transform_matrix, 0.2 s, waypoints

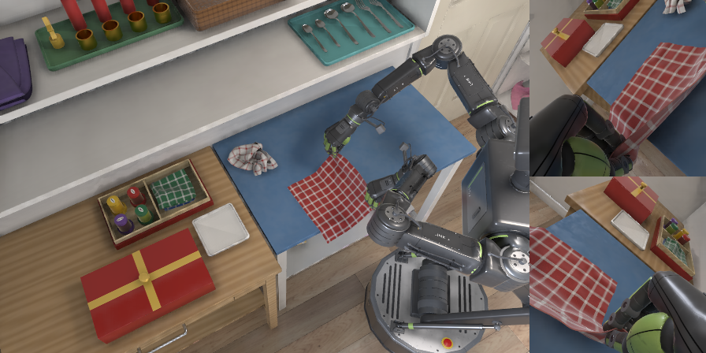R 517 -220 910, 8 8 -99, 72 69 11, 0, tips 13 42 125, 22 51 126, 4 50 125, -13 47 122, -27 49 109. L 365 -57 906, 6 1 -100, -94 -35 -6, 0, tips 15 -39 125, 21 -52 126, 4 -47 125, -13 -47 122, -27 -49 109. Base. Camera 518 732 2206, 15 -52 -84, -98 -22 -4
right matrix: -0.694 0.716 0.076 0.517 0.720 0.690 0.075 -0.220 0.002 0.107 -0.994 0.910; gripper: 0.000; thumb: 0.013 0.042 0.125; index: 0.022 0.051 0.126; middle: 0.004 0.050 0.125; ring: -0.013 0.047 0.122; little: -0.027 0.049 0.109
left matrix: 0.350 -0.935 0.058 0.365 -0.937 -0.349 0.014 -0.057 0.007 -0.059 -0.998 0.906; gripper: 0.000; thumb: 0.015 -0.039 0.125; index: 0.021 -0.052 0.126; middle: 0.004 -0.047 0.125; ring: -0.013 -0.047 0.122; little: -0.027 -0.049 0.109
base: 0.000 0.000 0.000

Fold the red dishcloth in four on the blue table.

right matrix: -0.725 0.687 0.051 0.532 0.689 0.723 0.057 -0.206 0.003 0.076 -0.997 0.915; thumb: 0.016 0.054 0.120; index: 0.021 0.043 0.123; middle: 0.004 0.046 0.123
left matrix: 0.373 -0.926 0.049 0.382 -0.928 -0.373 0.015 -0.042 0.005 -0.051 -0.999 0.911; thumb: 0.016 -0.053 0.120; index: 0.020 -0.042 0.122; middle: 0.004 -0.043 0.123; little: -0.028 -0.050 0.109
